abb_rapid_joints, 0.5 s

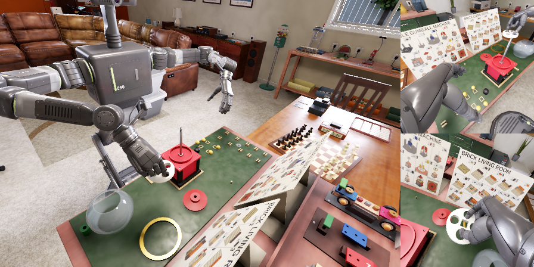R joints 110 50 -112 102 -106 44 -110, 556 -174 215, 2 34 -94, 100 -4 0, 15, tips 15 25 124, 16 65 125, 7 45 62, -10 43 56, -22 42 51. L joints 81 83 -75 112 115 -52 13, 413 272 241, -18 -51 -84, -94 34 0, 96, tips 15 16 122, 21 -109 122, 4 -109 124, -13 -110 120, -28 -105 102. Torso joints 303. Base. Camera 918 -409 680, -53 61 -59, 72 69 7
T_ROB_R: MoveAbsJ [109.7,50.0,-112.0,102.0,-105.9,44.4,-109.5], vmax, fine, tool0;
T_ROB_R: g_MoveTo 14.6;
T_ROB_R: Set_thumb [15.3,25.4,124.1];
T_ROB_R: Set_index [15.5,64.9,125.4];
T_ROB_R: Set_middle [6.6,45.2,62.5];
T_ROB_R: Set_ring [-9.9,42.5,55.9];
T_ROB_R: Set_little [-22.0,41.9,51.1];
T_ROB_L: MoveAbsJ [80.7,82.9,-75.0,112.0,114.9,-52.1,12.6], vmax, fine, tool0;
T_ROB_L: g_MoveTo 96.0;
T_ROB_L: Set_thumb [15.1,15.6,121.5];
T_ROB_L: Set_index [21.3,-108.7,122.4];
T_ROB_L: Set_middle [4.1,-109.5,123.9];
T_ROB_L: Set_ring [-12.5,-109.5,119.8];
T_ROB_L: Set_little [-27.6,-105.3,101.6];
Set_torso [302.7];
Set_base [0.0,0.0,0.0];

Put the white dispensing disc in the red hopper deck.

T_ROB_R: MoveAbsJ [118.0,40.1,-107.7,109.1,-103.3,54.6,-96.1], vmax, fine, tool0;
T_ROB_R: g_MoveTo 0.5;
T_ROB_R: Set_thumb [17.0,42.1,120.0];
T_ROB_R: Set_index [17.3,48.5,119.8];
T_ROB_R: Set_middle [6.6,44.5,63.3];
T_ROB_R: Set_ring [-10.1,42.0,56.3];
T_ROB_R: Set_little [-21.7,42.0,51.3];
T_ROB_L: MoveAbsJ [80.6,82.9,-75.1,111.9,114.9,-52.0,12.5], vmax, fine, tool0;
T_ROB_L: Set_thumb [15.2,15.7,121.5];
T_ROB_L: Set_middle [4.1,-109.0,124.2];
T_ROB_L: Set_ring [-12.5,-109.4,119.9];
T_ROB_L: Set_little [-28.2,-107.0,100.4];
Set_torso [303.7];
Set_base [0.1,0.0,0.0];
